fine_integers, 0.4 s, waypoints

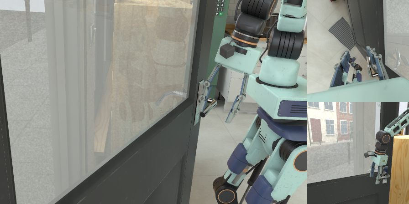R 343 323 1058, 19 -6 -98, 87 -44 20, 64. Camera 580 1059 1355, -9 -93 -36, -100 6 7
34264,32299,105820,25384,15665,1988,6367

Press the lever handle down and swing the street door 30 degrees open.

33405,36468,106339,25540,16373,1707,8464
